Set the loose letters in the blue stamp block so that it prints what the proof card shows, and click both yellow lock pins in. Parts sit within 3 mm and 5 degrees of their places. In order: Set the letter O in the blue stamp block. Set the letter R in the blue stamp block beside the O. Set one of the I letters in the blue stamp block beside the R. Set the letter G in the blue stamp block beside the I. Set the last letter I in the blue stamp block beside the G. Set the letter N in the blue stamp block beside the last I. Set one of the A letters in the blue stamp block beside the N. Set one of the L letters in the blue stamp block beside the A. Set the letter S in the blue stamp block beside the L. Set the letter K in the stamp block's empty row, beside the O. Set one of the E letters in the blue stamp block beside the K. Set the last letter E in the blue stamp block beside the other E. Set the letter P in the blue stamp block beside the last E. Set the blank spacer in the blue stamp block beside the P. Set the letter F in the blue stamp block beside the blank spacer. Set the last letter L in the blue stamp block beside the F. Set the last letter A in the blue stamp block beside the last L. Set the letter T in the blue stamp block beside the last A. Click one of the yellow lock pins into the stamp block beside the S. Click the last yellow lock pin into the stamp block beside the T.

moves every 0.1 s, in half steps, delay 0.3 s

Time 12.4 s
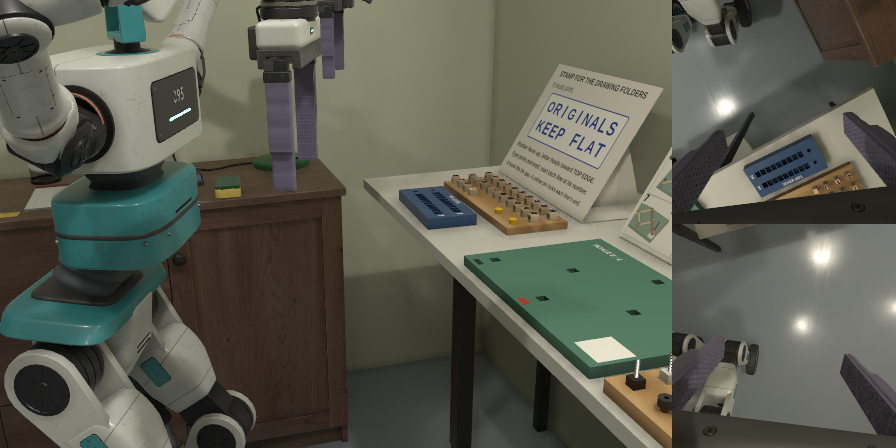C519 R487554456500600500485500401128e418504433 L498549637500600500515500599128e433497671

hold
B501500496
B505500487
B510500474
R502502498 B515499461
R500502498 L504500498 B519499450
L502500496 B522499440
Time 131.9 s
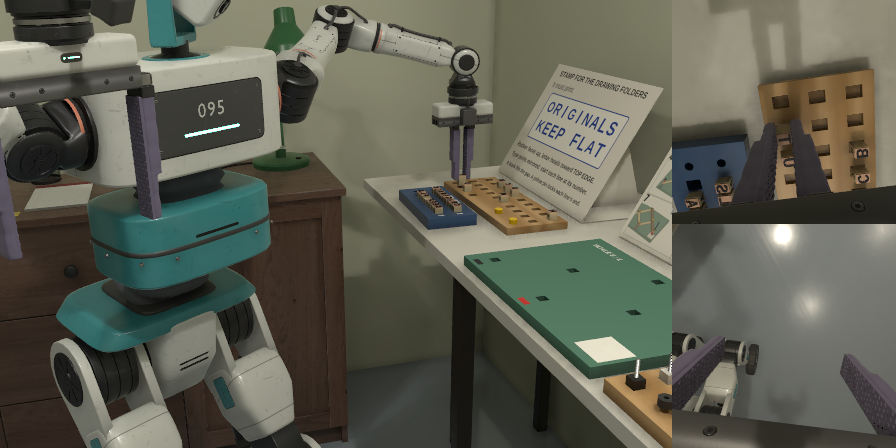C519 R440553407500600500430500429128e371504430 L570612655500600501598500522016e497526648

L439486456498502500500
L435496452
L433502452498502502500
L435502454
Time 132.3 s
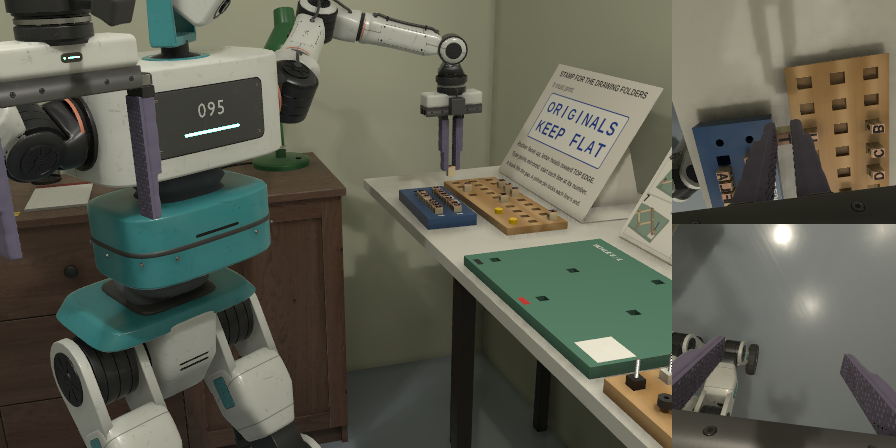C519 R440553407500600500430500429128e371504430 L561606649501600501598499522016e489522648

L445500462
L460502471498502500500e466502498
L479510483e482510503
L494516494
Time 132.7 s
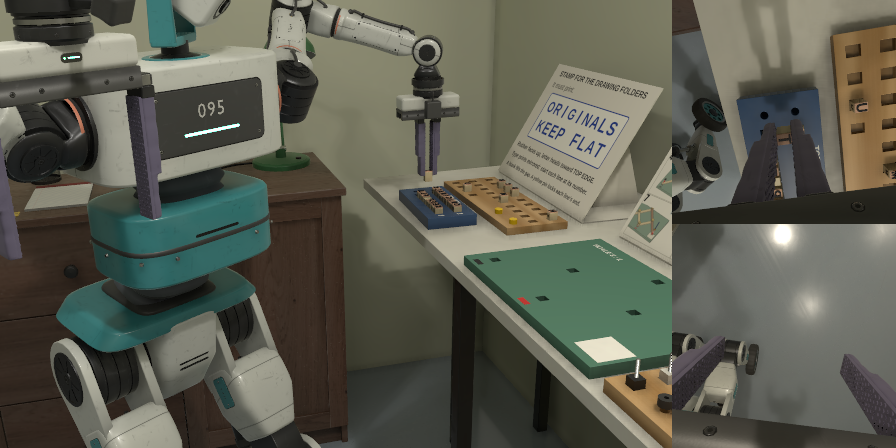C519 R440553407500600500430500429128e371504430 L547606639500600501598499520016e476517647

L500512500500500502500
hold
hold
L500512502
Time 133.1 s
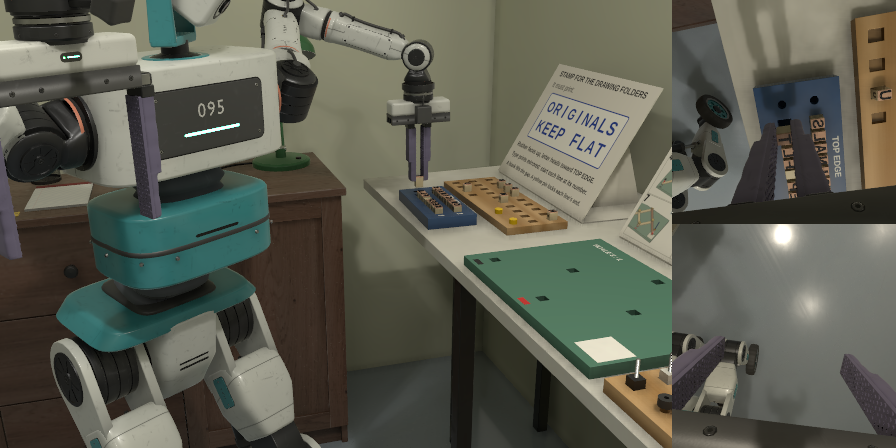C519 R440553407500600500430500429128e371504430 L543608636500600500598500519016e472518647

L500524502
L500524500
L500520500
L500518500
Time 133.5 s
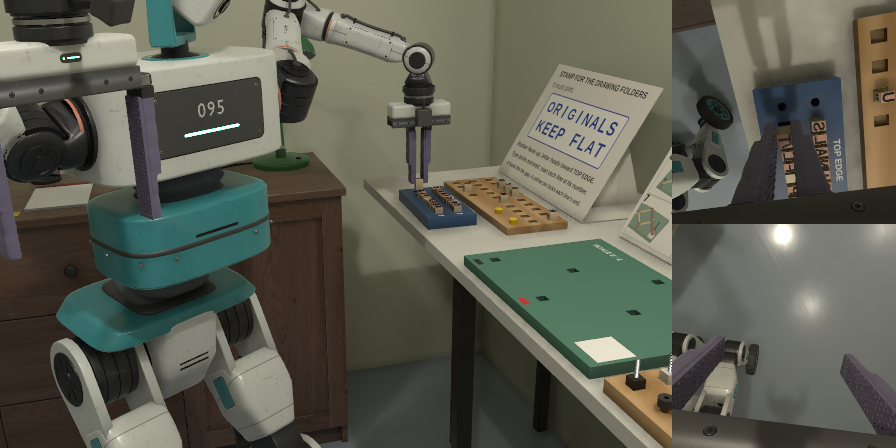C519 R440553407500600500430500429128e371504430 L543611636500600500598500520016e473519648

L500518500
L500512500
hold
hold
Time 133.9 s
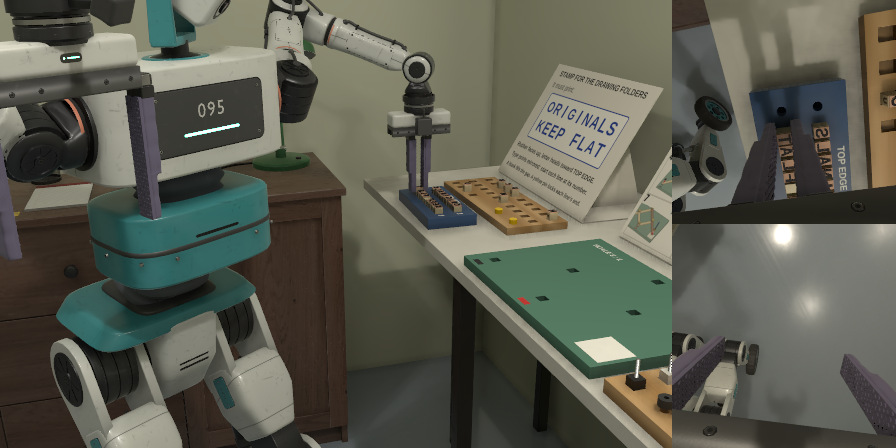C519 R440553407500600500430500429128e371504430 L543615636500600500598500520016e474520648

L500502500500502500514
hold
L500502500500500500500
hold
hold
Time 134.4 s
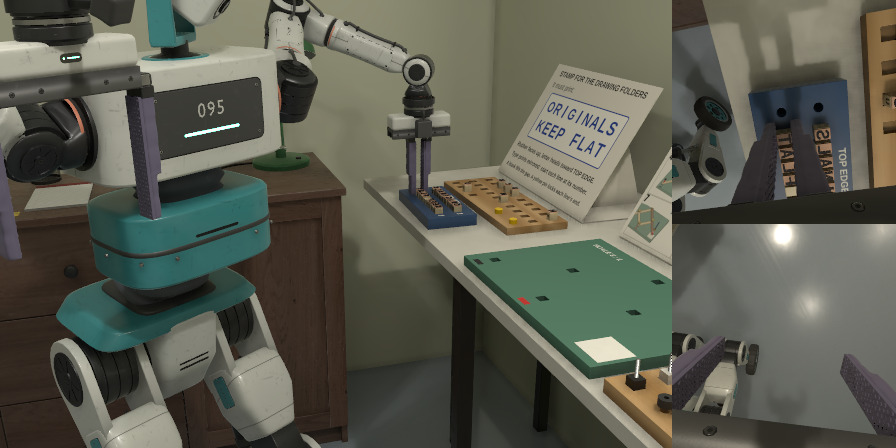C519 R440554407500600500430500429128e371504430 L543616636500600500598500519016e474520648

hold
L504488498
L510470493
L523464480
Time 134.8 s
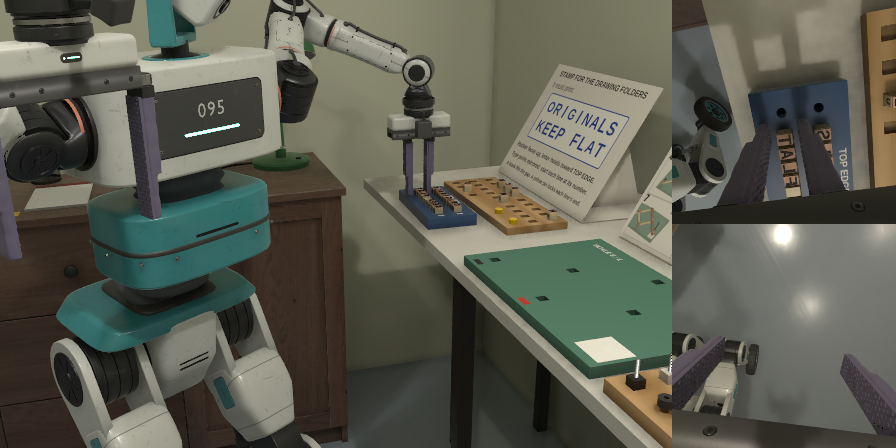C519 R440553407500600500430500429128e371504430 L543616636500600500598500519030e474520648

L545472461
L563486448500498500500
L568496441
L570498439
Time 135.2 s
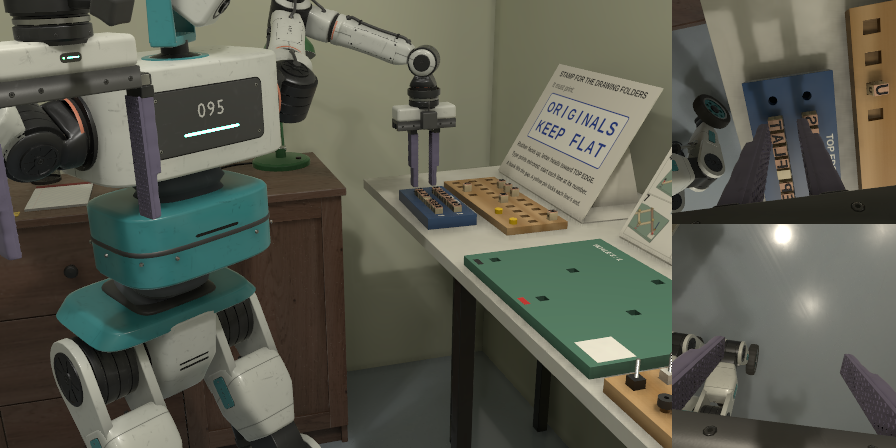C519 R440553407500600500430500429128e371504430 L547610633500600500598500519030e476519648

L572500439
L570500441
L570500441500498498500
L563504446
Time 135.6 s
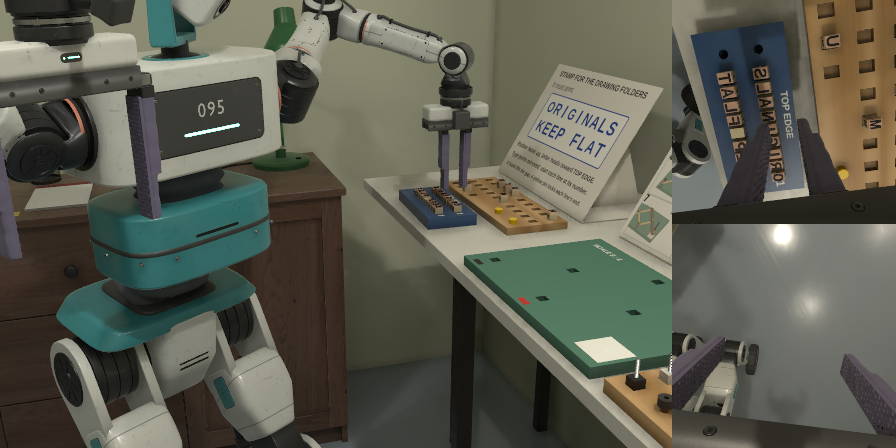C519 R440553407500600500430500429128e371504430 L564609619500600501598500520030e498521646

L551510456500498500500
L536512472
L521514485
L509510491
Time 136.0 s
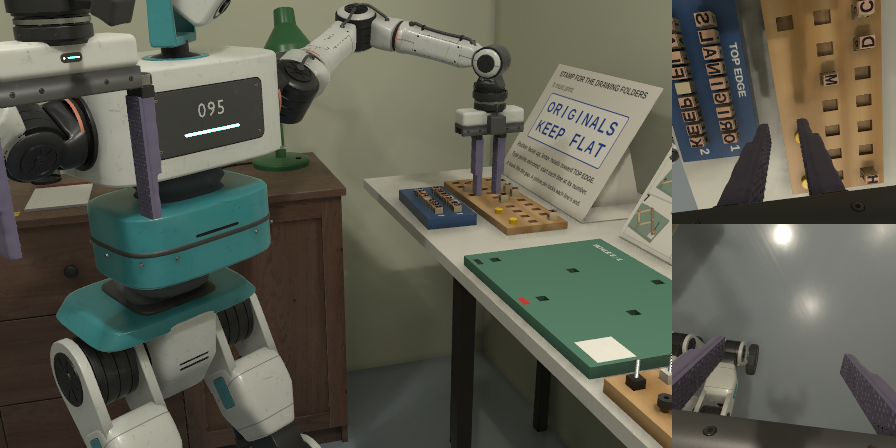C519 R440553407500600500430500429128e371504430 L577609608500600501598500521030e510526643

hold
hold
L500500500
hold
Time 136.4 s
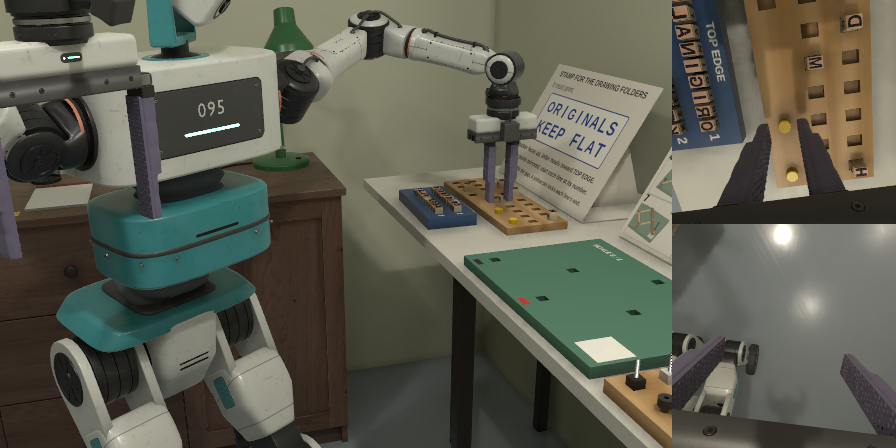C519 R440553407500600500430500429128e371504430 L581612605500600501598500522030e517530641

L502510500
L502530500
L500534500
L500522500500500498500
L500508500
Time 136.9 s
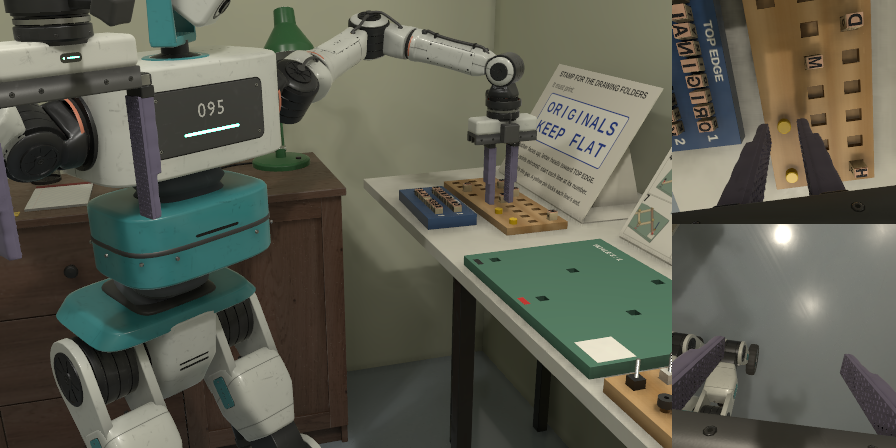C519 R440553407500600500430500429128e371504430 L581615605500600500598500522030e517530640

hold
hold
L500500500500500500470
hold
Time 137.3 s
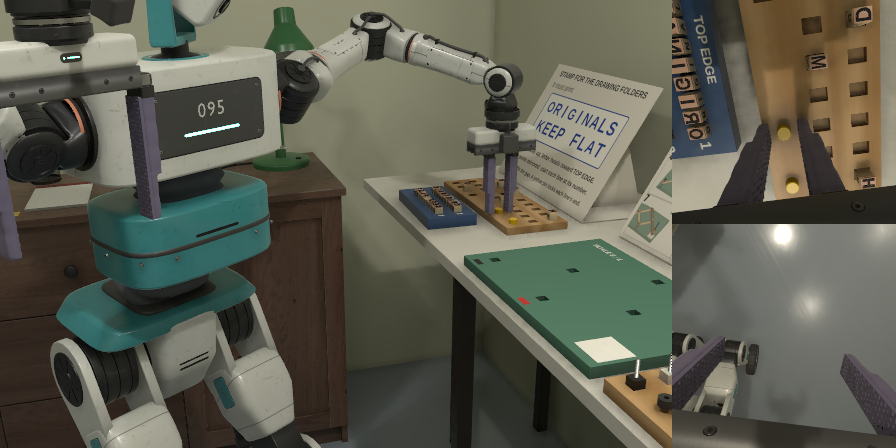C519 R440553407500600500430500429128e371504430 L581618605501600500598499522030e518530640

hold
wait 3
L500498500
L500488500
L500474500
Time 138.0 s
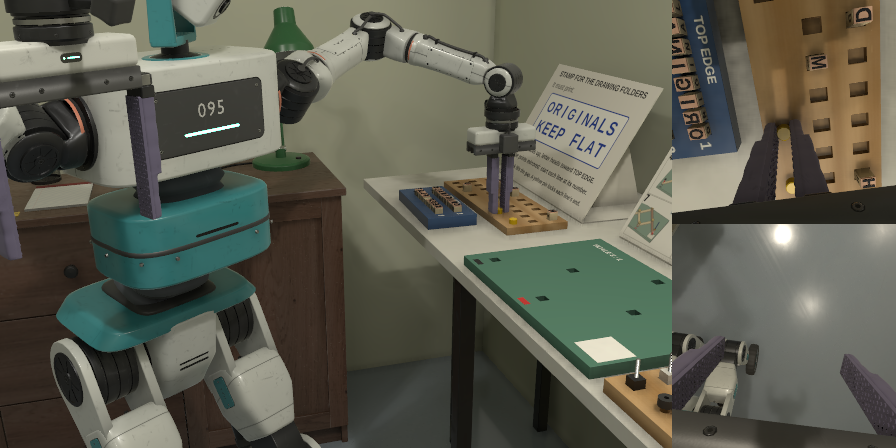C519 R440553407500600500430500429128e371504430 L581618605501600500598499521014e517530640

L494464506
L487458515e477492512
L472464538
L456476559498502502500
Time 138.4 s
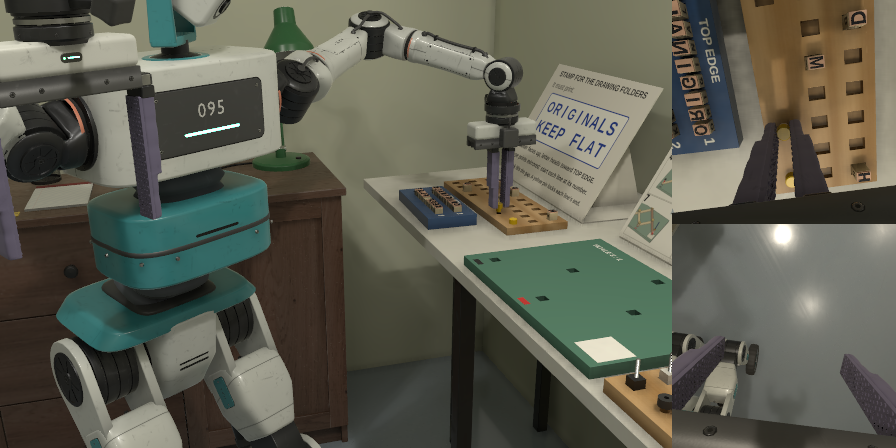C519 R440553407500600500430500429128e371504430 L581614605501600500598499522014e517530640

L449486570
L445496574
L445500576
L445500576502502500500
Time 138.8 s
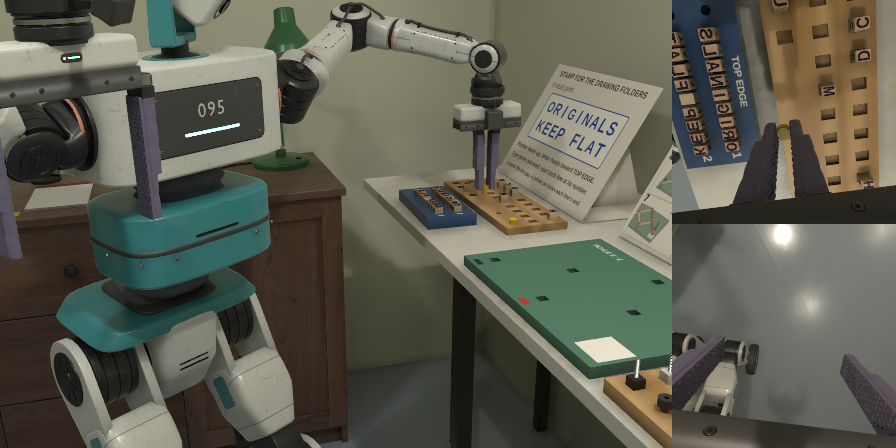C519 R440553407500600500430500429128e371504430 L574607615501600500598499521014e508526644

L443500576
L445500572
L456500561
L467504544500502502500
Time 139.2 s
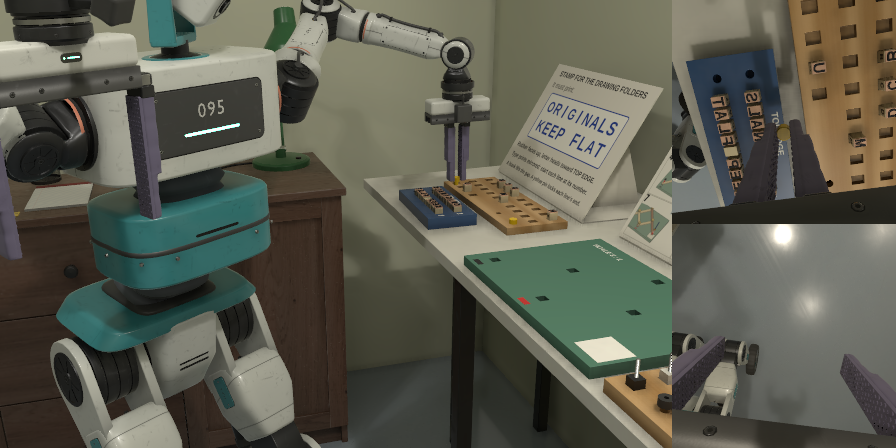C519 R440553407500600500430500429128e371504430 L561607631501600500598499520014e492521647

L482510523
L495514508
L500512502
hold
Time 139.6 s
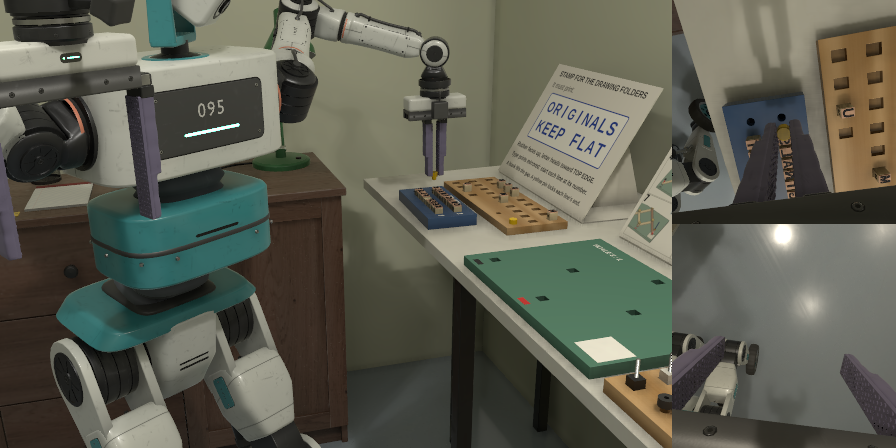C519 R440553407500600500430500429128e371504430 L552608643501600500598500519014e479520649

hold
hold
L500508500
L500516500
L500518500
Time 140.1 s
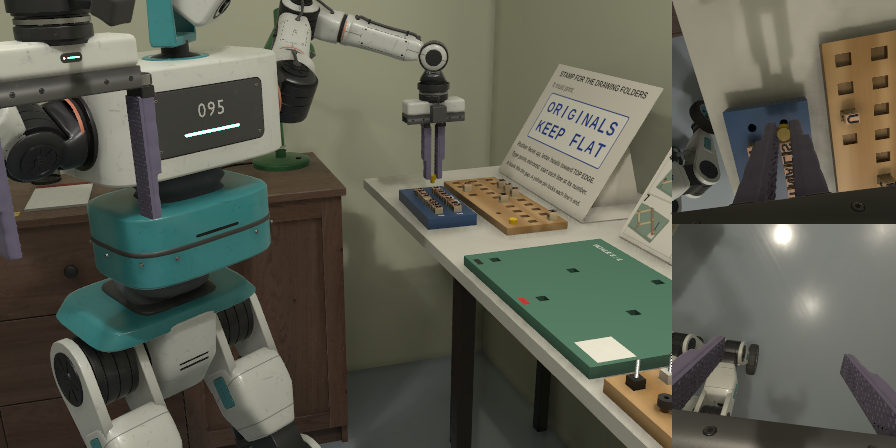C519 R440553407500600500430500429128e371504430 L552609643500600500598500519014e480521649

L500514500
L500512500
L500510500
L502506500
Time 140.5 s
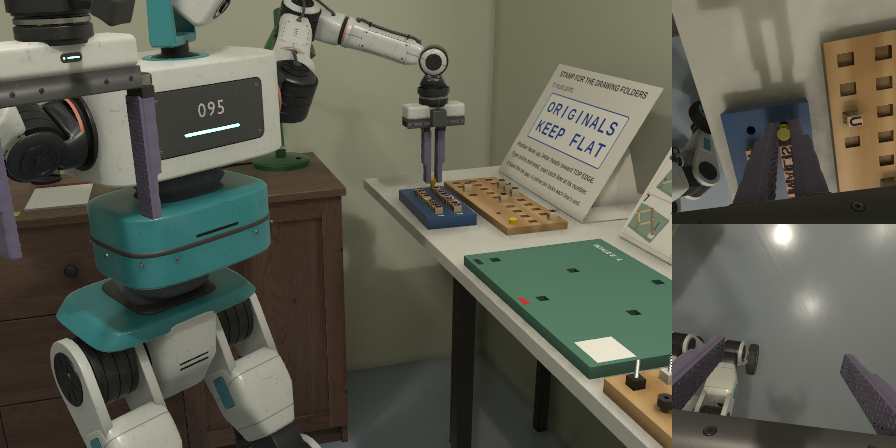C519 R440553407500600500430500429128e371504430 L552612643500600500598500519014e481522649

L500504500
hold
hold
L500506500
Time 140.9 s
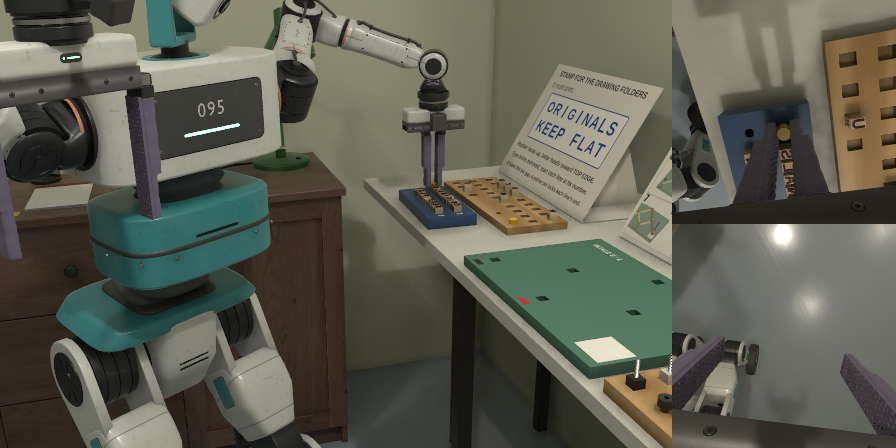C519 R440553407500600500430500429128e371504430 L552614643500600500598500519014e481522649

L500512500
L500516500
L500518500
L500516500
L500512500
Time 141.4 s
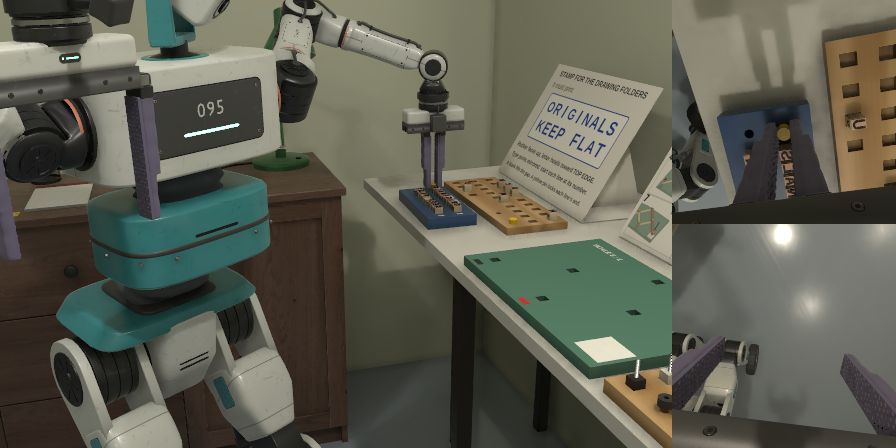C519 R440554407500600500430500429128e371504430 L552614643501600500598499519014e481522649

L500504500
L500498500
hold
L500496500
hold
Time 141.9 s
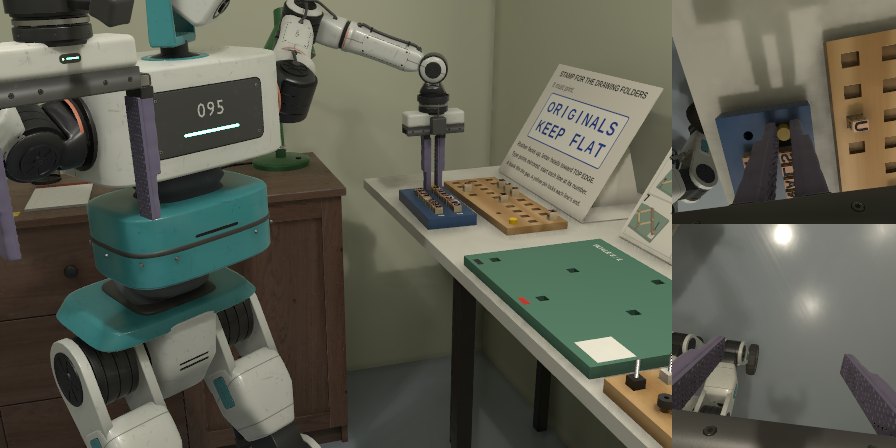C519 R440554407500600500430500429128e371504430 L552616643500600500598500519014e481523649

hold
L500496500500498500516
hold
hold
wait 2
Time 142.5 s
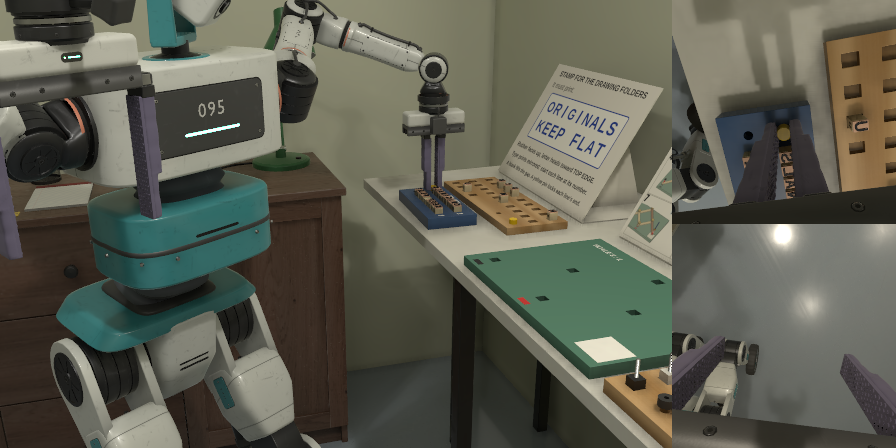C519 R440553407500600500430500429128e371504430 L552616643500600500598500519014e481522649

hold
L502492496
L505474490
L516468471
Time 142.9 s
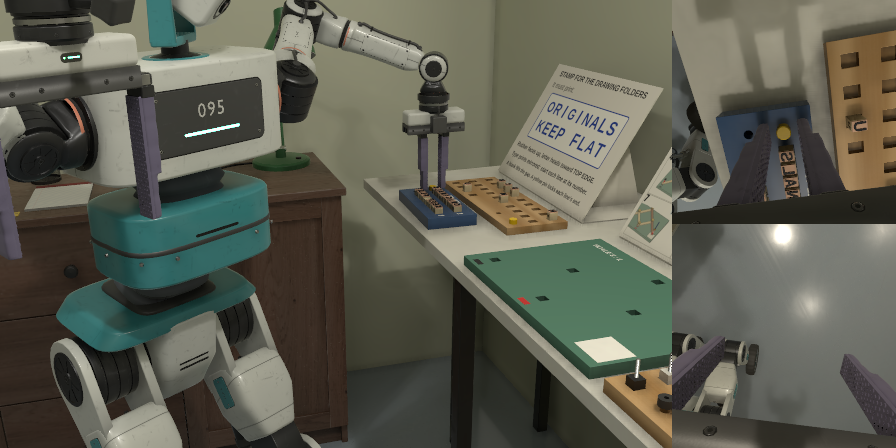C519 R440553407500600500430500429128e371504430 L552615643500600500598500520030e481522649

L532474444
L545486423
L548494415
L548500415
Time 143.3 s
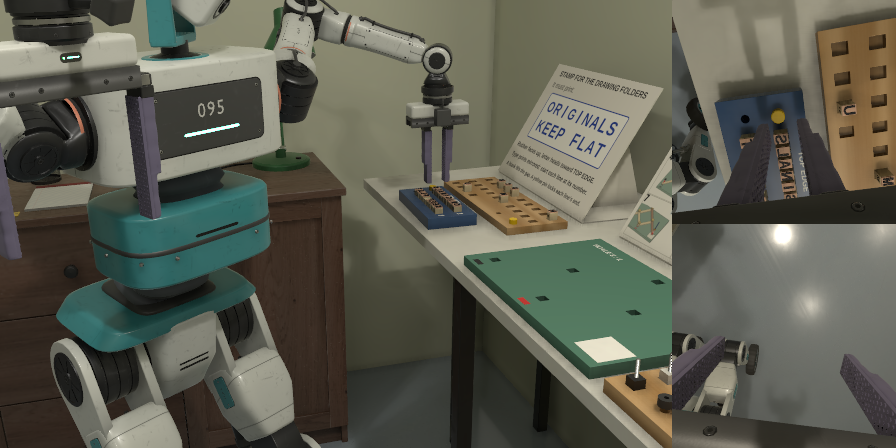C519 R440553407500600500430500429128e371504430 L555610639500600500598500520030e482521649

L550500414
L552500412500498498500
L550500412e573534481
L550500412
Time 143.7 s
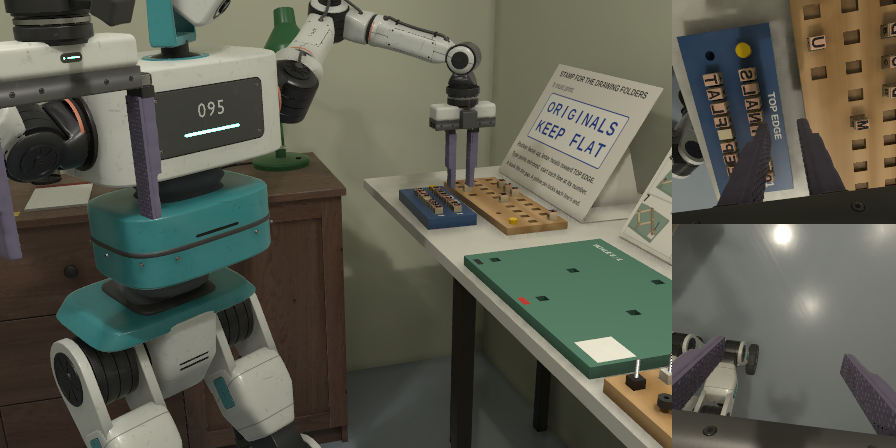C519 R440553407500600500430500429128e371504430 L566609620500600500598500520030e496521647

L550500412498498500500
L545504423
L536510439
L525512458
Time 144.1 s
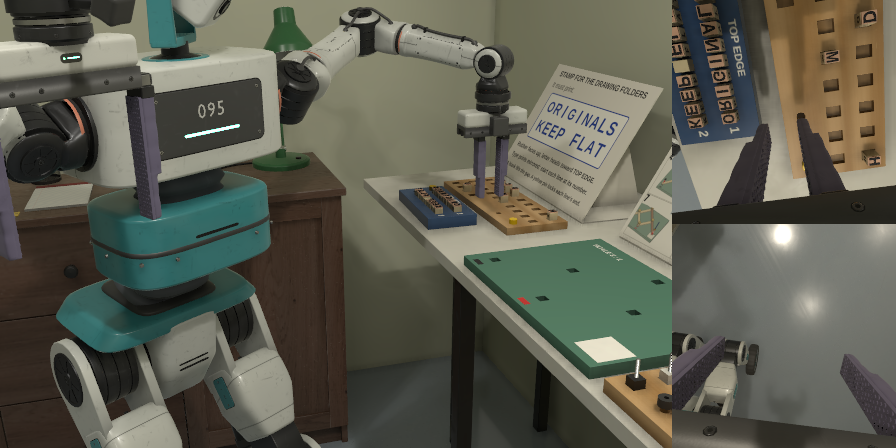C519 R440553407500600500430500429128e371504430 L577608601500600500598500521030e513528642

L514514475
L507510487
L502504496
hold
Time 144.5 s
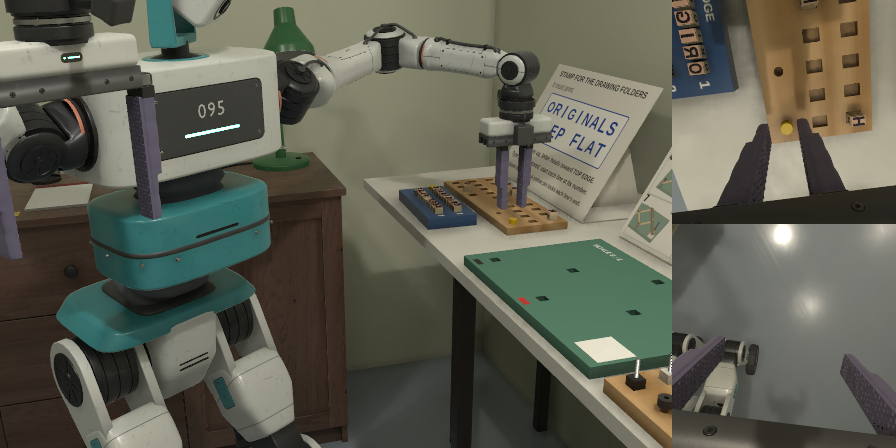C519 R440553407500600500430500429128e371504430 L584611589500600500598500521030e525537636

hold
hold
L500522500
L500538500
L500532500
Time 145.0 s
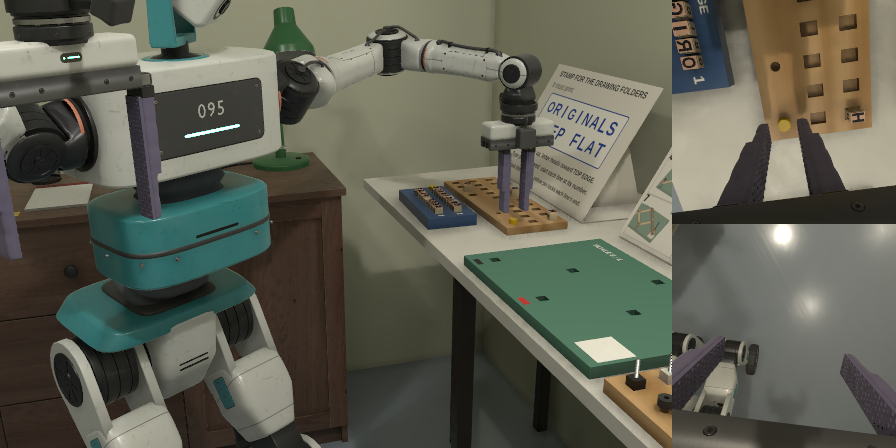C519 R440553407500600500430500429128e371504430 L585612588500600500598500521030e526538635

L500514500
hold
hold
L500500500500500500470
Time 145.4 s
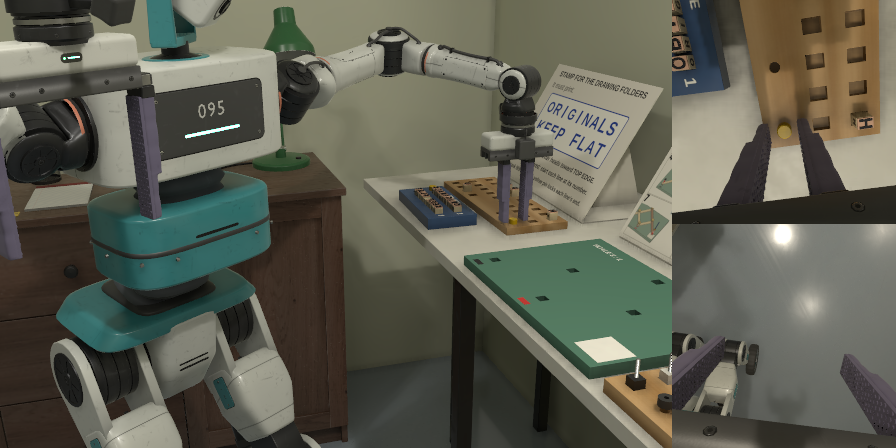C519 R440553407500600500430500429128e371504430 L585617588500600500598500521030e527538635

hold
hold
hold
hold
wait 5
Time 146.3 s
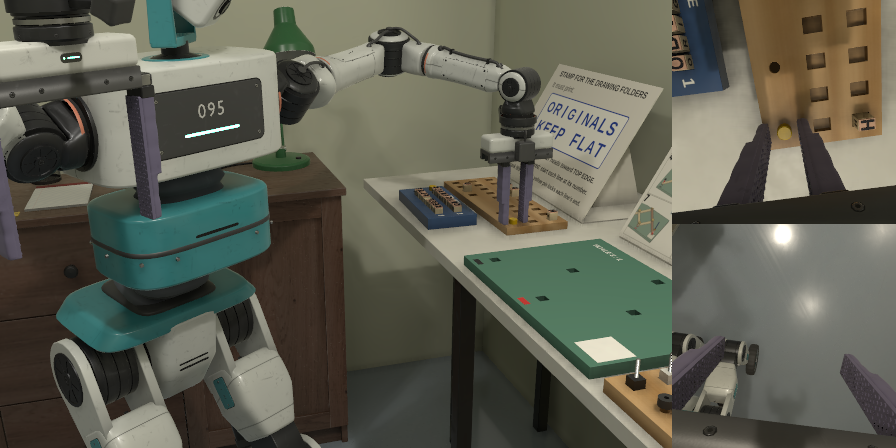C519 R440553407500600500430500429128e371504430 L585618588500600500598500521021e527538635

L500498500
L500488500
L500474502
L494462506
L487458515
L472464536
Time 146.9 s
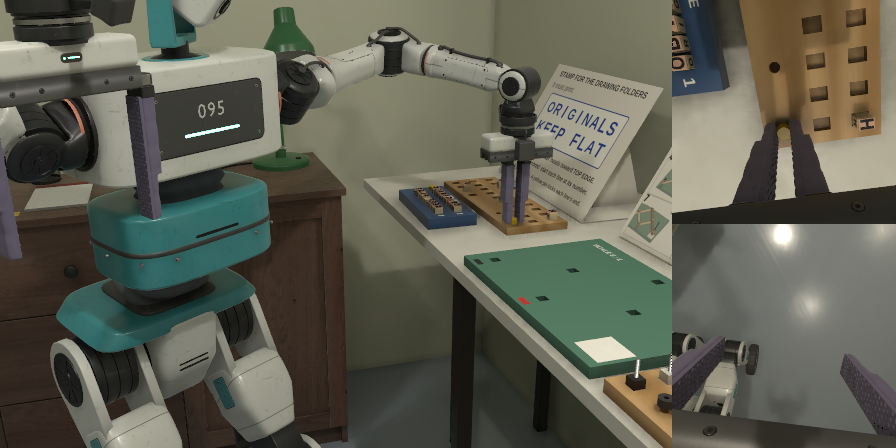C519 R440553407500600500430500429128e371504430 L585617588500600500598500521014e527538635

L456476557
L447486570
L443496572e424462531
L443500572500502502500
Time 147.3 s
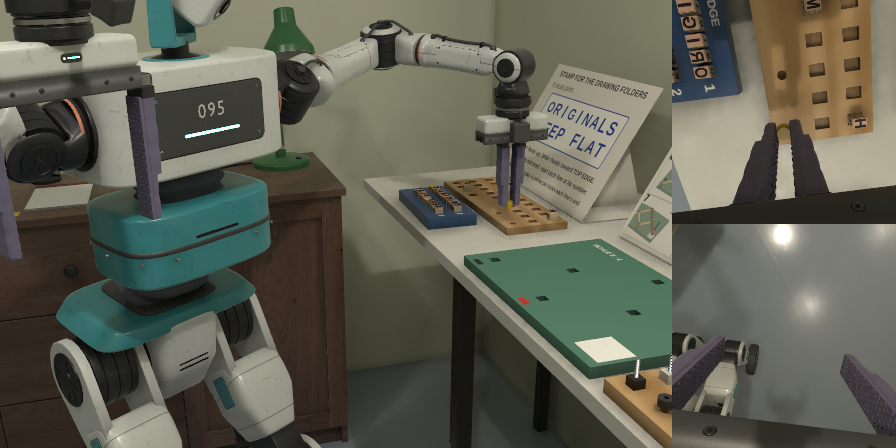C519 R440554407500600500430500429128e371504430 L582608592501600500598499521014e522534638

L443500572
L443500572
L443500574
L443500574
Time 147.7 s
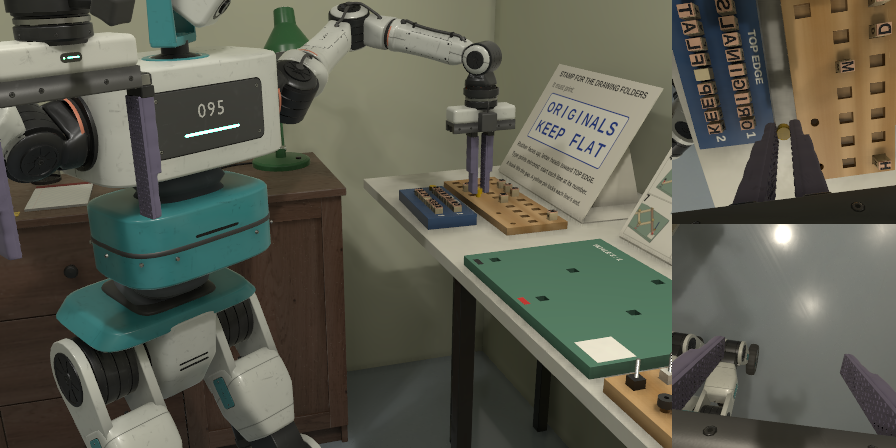C519 R440553407500600500430500429128e371504430 L568607610500600500598500520014e501523646

L443500572
L445500574502502500500
L447500570
L458500555
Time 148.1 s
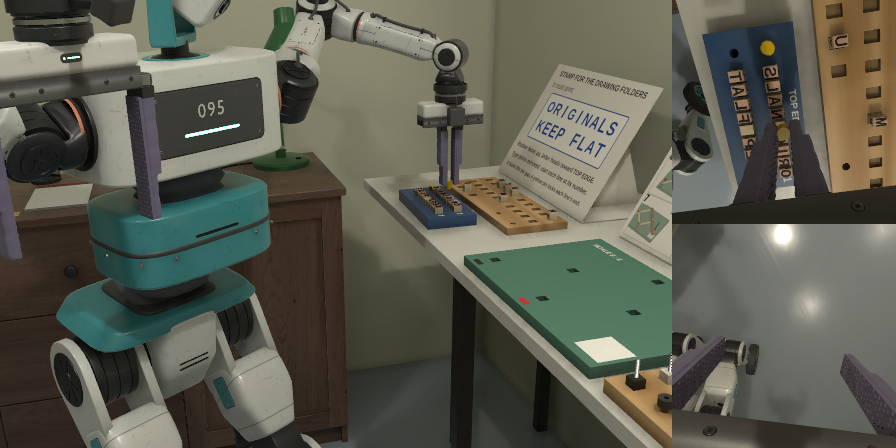C519 R440553407500600500430500429128e371504430 L556607624500600500598500520014e487520648

L468500538e457550515
L480504525e464588524
L491514515e485562515
L498516504e500524506
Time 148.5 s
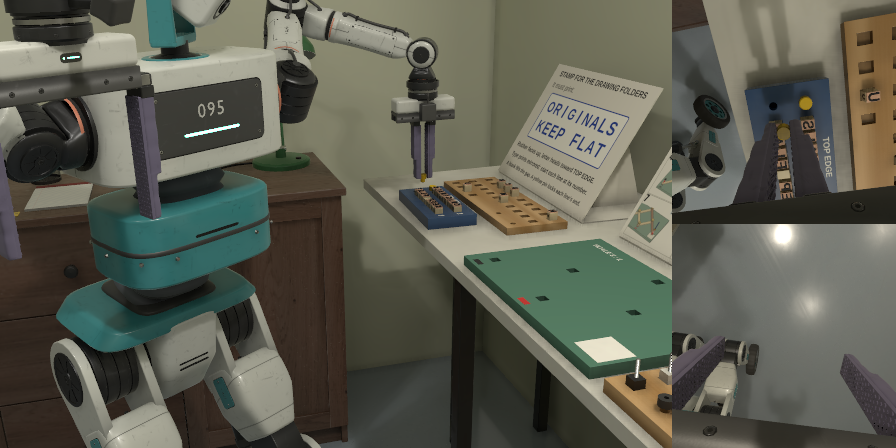C519 R440553407500600500430500429128e371504430 L544607639501600500598499519014e470523649

hold
hold
hold
L500508500
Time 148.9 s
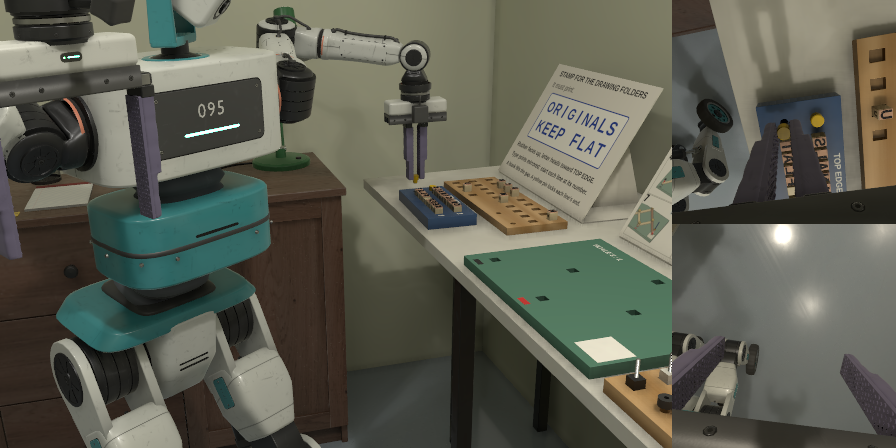C519 R440553407500600500430500429128e371504430 L542609642500600500598500519014e468532651

L500516500498502500500
L500518500
L500516500500500500500
L500512500
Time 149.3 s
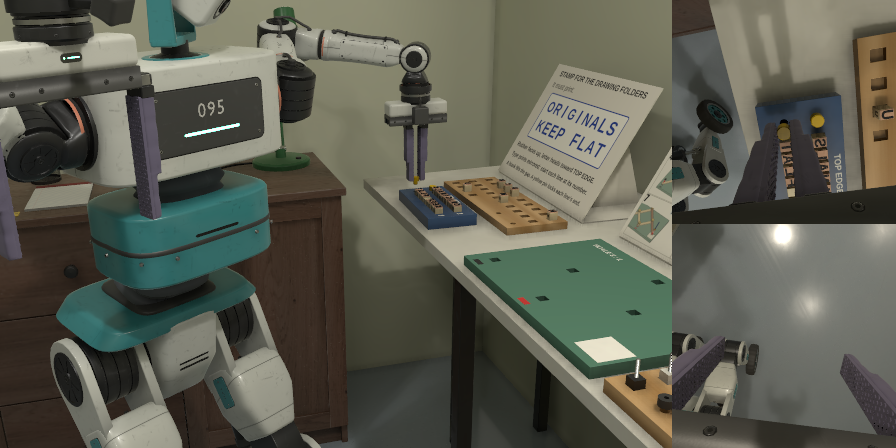C519 R440554407500600500430500429128e371504430 L542610641500600501598500520014e468532651

L500510500
L500508500
L500504500
hold
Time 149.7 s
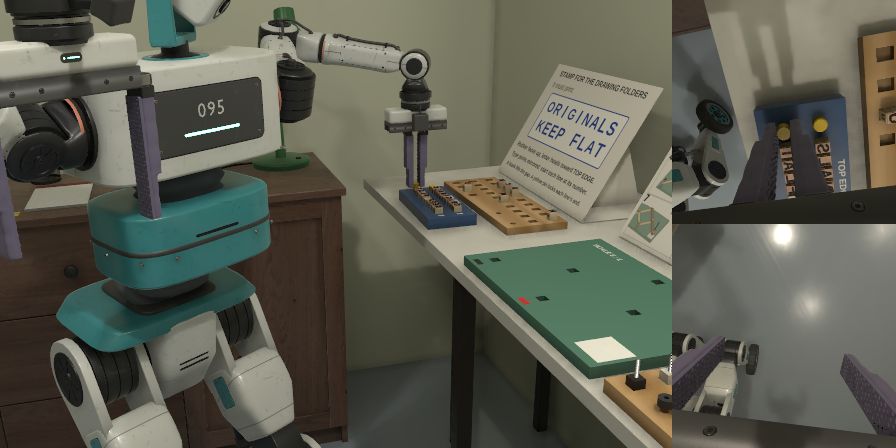C519 R440553407500600500430500429128e371504430 L542613641500600500598500519014e468533652

L500502500
hold
L500506500
L500512500
L500516500
L500518500
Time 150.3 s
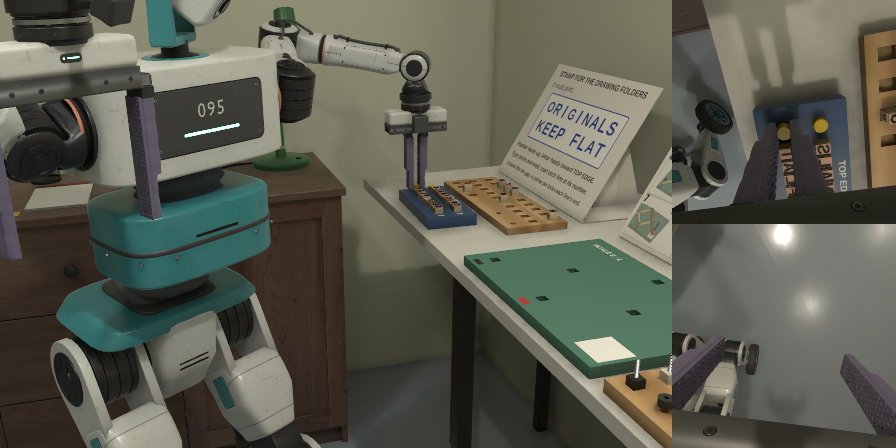C519 R440554407500600500430500429128e371504430 L542614641500600500598500519014e469533652

L500516500
hold
L500504500
L500498500
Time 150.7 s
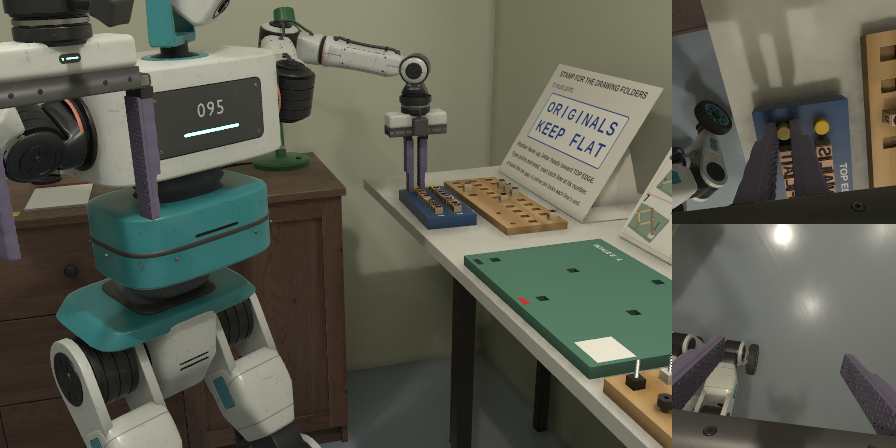C519 R440554407500600500430500429128e371504430 L542616641500600500598500519014e469534652

hold
hold
hold
L500498500500500500516
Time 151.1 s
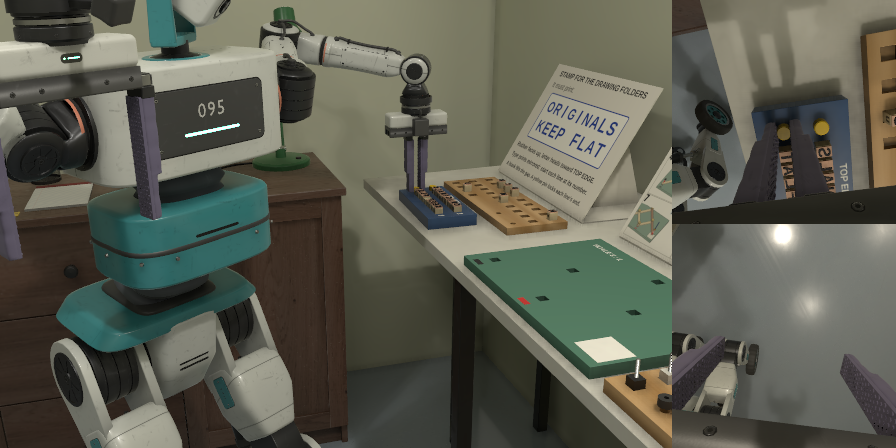C519 R440554407500600500430500429128e371504430 L542616641500600500598500519014e469534652

hold
hold
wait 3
L498488500
L498466500
